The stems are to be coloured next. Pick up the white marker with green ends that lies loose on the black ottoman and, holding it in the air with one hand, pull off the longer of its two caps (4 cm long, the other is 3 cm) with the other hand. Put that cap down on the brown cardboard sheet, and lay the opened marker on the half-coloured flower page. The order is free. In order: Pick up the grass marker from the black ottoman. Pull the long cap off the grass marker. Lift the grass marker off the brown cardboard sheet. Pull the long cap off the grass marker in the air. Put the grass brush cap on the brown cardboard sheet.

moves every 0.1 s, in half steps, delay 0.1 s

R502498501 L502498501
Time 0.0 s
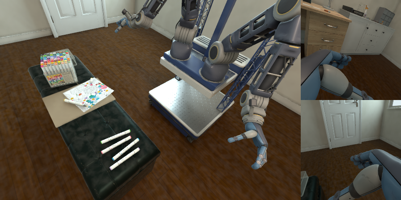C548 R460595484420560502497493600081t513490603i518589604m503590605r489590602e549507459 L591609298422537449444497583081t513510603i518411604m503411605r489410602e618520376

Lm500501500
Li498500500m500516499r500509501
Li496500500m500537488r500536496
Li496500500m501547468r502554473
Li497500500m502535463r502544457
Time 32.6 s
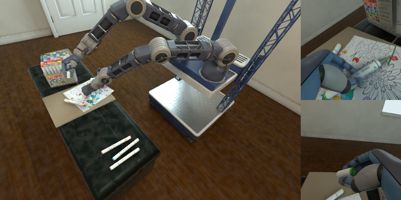C548 R404633407506573432403487478004t514529604i520551606m505541602r492536547e489554458 L420672413479591535586500551004t513472604i513449606m506462553r491464547e523589413

Rt504515495i497485494 Lt500505500i500495500
Rt505515495i496484494m500498499 Lt500511500i500489500m500502503r500501503
Rt505516494 Lt500509500i500491500m500501503r500501504
Rt505517494i495483493 Lt500505500i500495500m500501507r500501505
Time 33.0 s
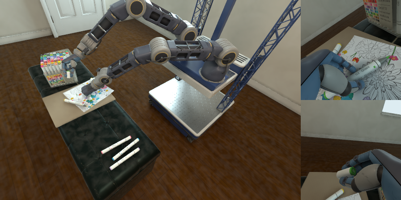C548 R404633407506573432403487478003t512530604i522551606m505539602r492536547e489554458 L420672413479591535586500551015t513480604i513441606m506463554r491465549e523589413

Lr500501505
Rt506518494 Lm500500505
Rt506519493
Rt505519493 L500488500m500500502r500500501
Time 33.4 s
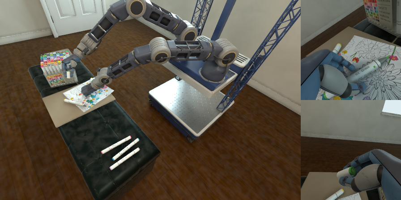C548 R404633407506573432403487478003t513530605i518551606m505539601r492536547e489554458 L420672413479591535586500551019t513483604i513438606m506464561r491466554e523589413

Rt503512496i500485494m500503501 L503478499
R503502495504498500500m500503502 L507460497
R504510486511498502500 L513446494499500502500
R506520474518496506500t503512496i497487495m500500501 L538444479499500506500
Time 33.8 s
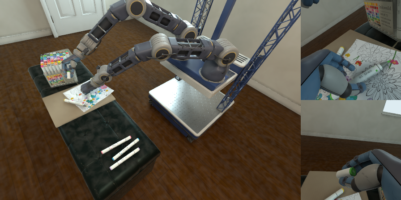C548 R404634406506575434403488477004t513529605i521550606m505541603r492536547e489554457 L420666412479591535586500551019t513483604i513438606m506464562r491466555e523584413

R508528463525494508500 L565452465498500511500
R508534456533494508500t505513496i496486495m500498499 L581458455497500512500
R509538454534494509500 L586462454497500512500
R510538452533494508500 L587464452497502512500
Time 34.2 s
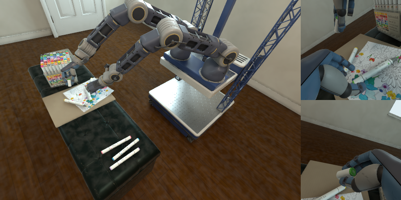C548 R406641398504587451405488470003t512529605i521550606m505540603r492536547e491557449 L435656404471590533586509551019t513483604i513438606m506464562r491466555e529564406

R510540452533494508500t505514495m500500499 L586466454497502512500e549440450
R510540452534492509500t505513496i497487495m500501500 L586466454497502512500e548448454
R509538454534492509500t505514495i497486494 L587466452497500512500
R510538452533494508500m500499500 L587466452497500512500
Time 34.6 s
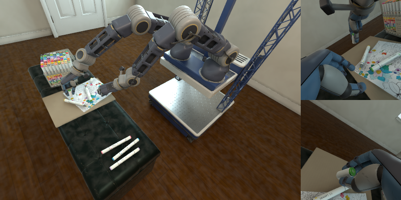C548 R407651388501597475408491462004t512529605i520550606m505540602r492536547e495564435 L453649393463587531585518550019t513483604i513438606m506464562r491466555e540549395

R510540452533494508500t505517494i497485494m500498499 L586466454499502513500
R509544454532494510500t505519493i497483493m500497498 L581468455499502513500
R509546458528494507500t505518494i497484494m500498499 L573470460497500512500
R507544469520496505500t505515495i497485494m500501500 L555478470498500508500
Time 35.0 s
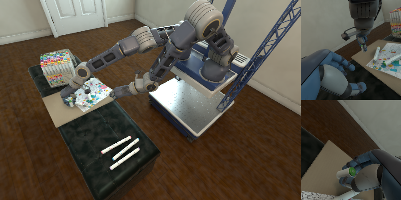C548 R409661379496600499410496456002t512530605i521550606m505539601r492536547e503581419 L471641383454584530582528549019t513483604i513438606m506464562r491466555e552541385

R505540484510498503500t505511496i496487495m500502501 L535486481500500504500
R503534495503500502500 L517494491
R502524501
R499514502
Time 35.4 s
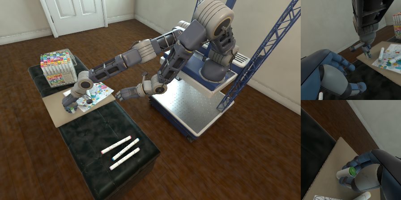C548 R410670375494600507411498454003t513529605i520551606m505540602r492536547e504594417 L478639379451582529581531549019t513483604i513438606m506464562r491466555e558537381

R499508502 L500498500
hold
R502500501
hold
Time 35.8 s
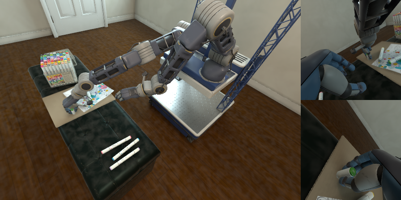C548 R409671375494600507411497455004t513529605i520551606m505540602r492536547e504596417 L478639379451582529581531549019t513483604i513438606m506464562r491466555e558538381

hold
Rt503509497i498490496
Rt501503499i499497499
R502498501t500499500i500501500m500501500
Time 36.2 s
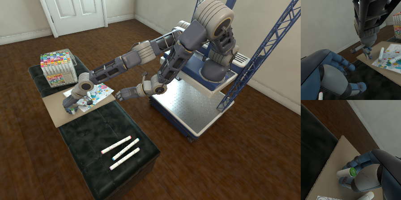C548 R409672375494600507411497455004t513529605i520551606m505540602r492536547e504596417 L478639379451582529581531549019t513483604i513438606m506464562r491466555e558538381

Rt500497500i500503500m500504500
Rt500495500i500505500m500506500
Rt500483499i500515499m501520502r500499504
Rt500486500m500521503r500498505
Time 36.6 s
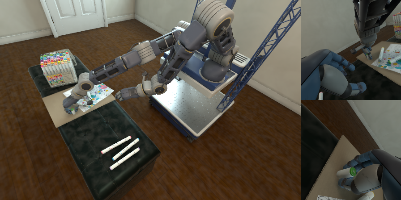C548 R409672375494600507411498455013t513525605i520555606m505545602r492536547e504596417 L478639379451582529581531549019t513483604i513438606m506464562r491466555e558538381

Rt500491500i500509499m500517502r500498506
Ri500502500m500508501r500499504
Rr500500503
Rr500500502
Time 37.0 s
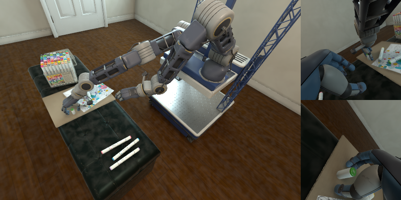C548 R409672375494600507411498455040t513513605i520566605m506565605r492534554e504596417 L478639379451582529581531549019t513483604i513438606m506464562r491466555e558538381

Rm500501500
R502496501
R502490501
R502482501
R500466500
R500454500
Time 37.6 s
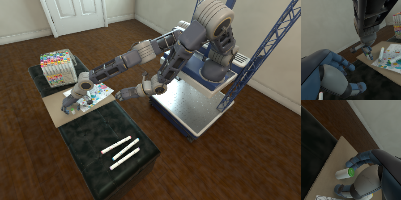C548 R409670375494600507411497455041t513513605i520566605m506566605r492534555e504595417 L478639379451582529581531549019t513483604i513438606m506464562r491466555e558538381

R501448503
R501444505498500499500
R508440519490500497500e506432501
R514442534481498496500e502404515
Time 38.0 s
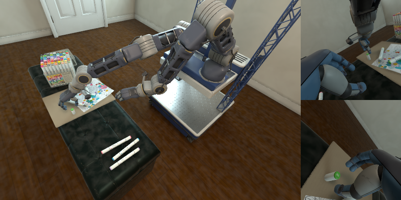C548 R409659376494600506411497455041t513513605i520566605m506566605r492534555e505586416 L478639379451582529581531549019t513483604i513438606m506464562r491466555e558538381

R520452549474496496500
R525464559471496494500 L501498503
R527468556471496494500
R528468551471496494500
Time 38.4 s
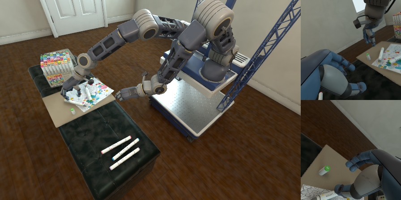C548 R413649385497599488411492454041t513513605i520566605m506566605r492534555e502562427 L478639379451582529581531549019t513483604i513438606m506464562r491466555e558537381

R528468554471496494500e472446597
R528468559469494493500e490458571
R528468559466494494500
R526468558468496495500 L500498500
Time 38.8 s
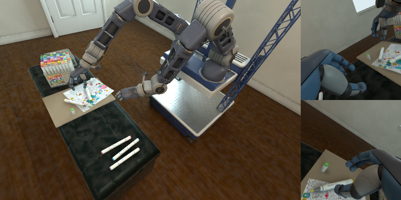C548 R419642396502594466412486454041t513513605i520566605m506566605r492534555e495548449 L478639379451582529581531549019t513483604i513438606m506464562r491466555e558538381

R522476546475498495500
R515484530484498495500 L503498499
R509490517489498498500
hold
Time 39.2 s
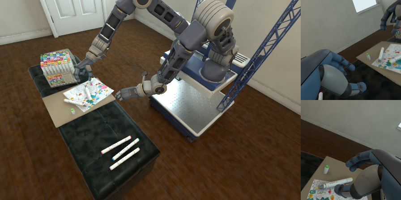C548 R424637406506586449412480456041t513513605i520566605m506566605r492534555e495543458 L478639379451582529581531549019t513483604i513438606m506464562r491466555e558538381

hold
hold
hold
R500498500
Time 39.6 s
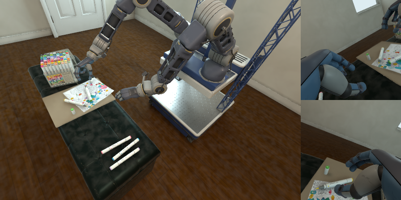C548 R424636406506584447413479456041t513513605i520566605m506566605r492534555e495543459 L478639379451582529581531549019t513483604i513438606m506464562r491466555e558538381

hold
R502498501
hold
hold
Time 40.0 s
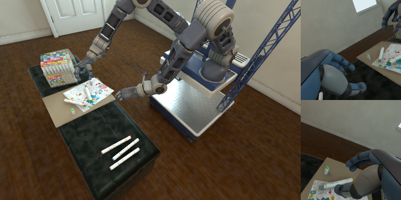C548 R424636406507584447413479456041t513513605i520566605m506566605r492534555e495543459 L478639379451582529581531549019t513483604i513438606m506464562r491466555e559538381

hold
hold
hold
hold
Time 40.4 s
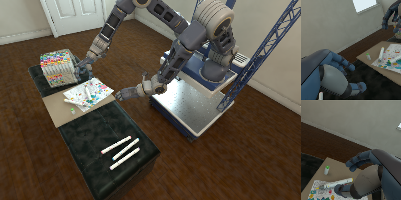C548 R424636406507584447413479456041t513513605i520566605m506566605r492534555e495543459 L478639379451582529581531549019t513483604i513438606m506464562r491466555e559538381

done
